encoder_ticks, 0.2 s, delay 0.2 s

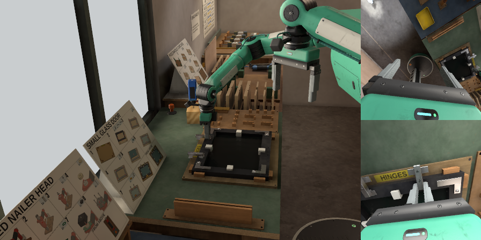R joints 74 31 -99 76 -100 70 62, 661 -197 42, 0 0 -100, -25 -97 0, 15. L joints 118 74 -92 111 -72 111 -106, 463 421 466, -1 0 -100, 56 -83 0, 110. Torso joints 730. Base. Camera 746 1369 821, 2 -91 -41, -100 0 -6
2894,2404,923,2915,912,2848,2755,15,3396,2889,1005,3314,1225,3310,845,110,730,0,0,2048

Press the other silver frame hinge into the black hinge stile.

2890,2403,922,2914,910,2844,2755,0,3396,2889,1005,3313,1225,3310,845,110,730,0,0,2048
